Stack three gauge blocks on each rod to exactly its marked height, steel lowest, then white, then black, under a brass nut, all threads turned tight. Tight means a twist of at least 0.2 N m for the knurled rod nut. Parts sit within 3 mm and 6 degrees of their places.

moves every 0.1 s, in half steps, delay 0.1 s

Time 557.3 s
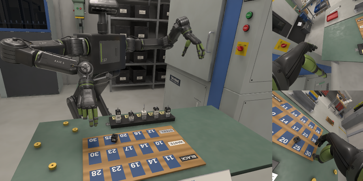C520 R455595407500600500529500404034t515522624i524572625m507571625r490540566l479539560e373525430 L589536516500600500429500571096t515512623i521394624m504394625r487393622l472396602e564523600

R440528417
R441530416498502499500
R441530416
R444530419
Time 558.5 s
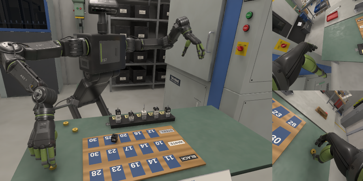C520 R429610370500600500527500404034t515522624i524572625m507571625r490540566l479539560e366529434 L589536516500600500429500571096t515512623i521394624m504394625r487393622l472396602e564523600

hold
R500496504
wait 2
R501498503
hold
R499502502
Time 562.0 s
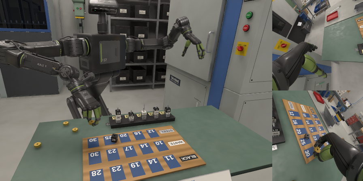C520 R457594411500600500584500446017t515531624i524561624m506565625r490542556l478541551e363528437 L589536516500600500429500571096t515512623i521394624m504394625r487393622l472396602e564523600

R544478569500466500500
R546478569500466500500
R548482570502466501500
R548482570500464500500
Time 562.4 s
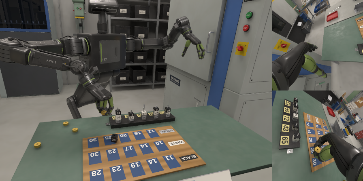C520 R467590426500600500596500471017t515531624i524561624m506565625r490542556l478541551e368525433 L589536516500600500429500571096t515512623i521394624m504394625r487393622l472396602e564523600

R546486569500464500500e550478475
R544488569500466500500
R538494559500472500500
R526504542500480500500
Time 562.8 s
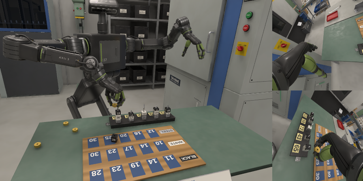C520 R477587441500600499600500496017t515531624i524561624m506565625r490542556l478541551e379521427 L589536516500600500429500571096t515512623i521394624m504394625r487393622l472396602e564523600

R513506524501488498500
hold
hold
R498498499
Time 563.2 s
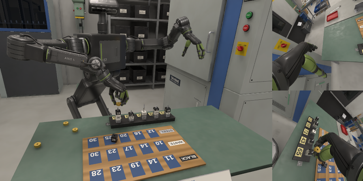C520 R480588445500600500600500504017t515531624i524561624m506565625r490542556l478541551e385521425 L589536516500600500429500571096t515512623i521394624m504394625r487393622l472396602e564523600

hold
R497502501
R495510502
R493514501
R495512502
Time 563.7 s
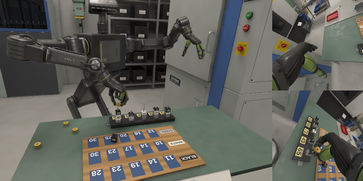C520 R480589445500600500600500504017t515531624i524561624m506565625r490542556l478541551e384521425 L589536516500600500429500571096t515512623i521394624m504394625r487393622l472396602e564523600

R497510501
R499510502
R500506500
hold
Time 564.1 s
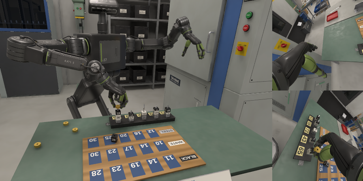C520 R479593445500600500600500504017t515531624i524561624m506565625r490542556l478541551e385523425 L589536516500600500429500571096t515512623i521394624m504394625r487393622l472396602e564523600

hold
Rt499510497i499497499m500492497r499501500
hold
R497498501
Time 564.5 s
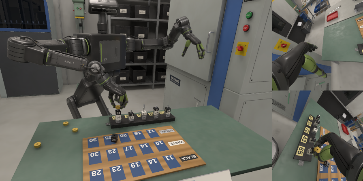C520 R479593445500600500600500504017t515530624i524561624m506564625r490542556l478541551e385523425 L589536516500600500429500571096t515512623i521394624m504394625r487393622l472396602e564523600

R496500498
hold
hold
R498502499t500514496i499495498m500490496
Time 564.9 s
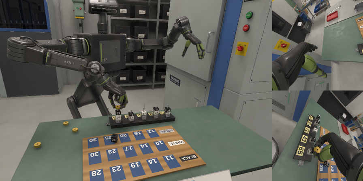C520 R479593445500600500600500504017t515530624i523561624m506564625r489543556l478541551e384523425 L589536516500600500429500571096t515512623i521394624m504394625r487393622l472396602e564523600

R498506499t501516495i499494498m500489496
R497508501t501517495i499493498
R498508499500504500500i499494498
R498504499500522500500t500515496m499490496
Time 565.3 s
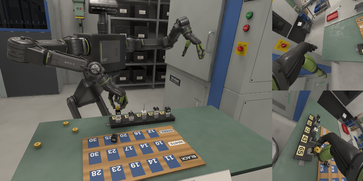C520 R479594445500600500600500504017t515530624i524561624m507564625r489543556l478541551e385523425 L589536516500600500429500571096t515512623i521394624m504394625r487393622l472396602e564523600

R497500496500544500500t500514496i499495498m499491496
R497500496500568500500t500512497i499496499m499492497
R498500495500584500500t500511497
R496500494499596497500t499510497
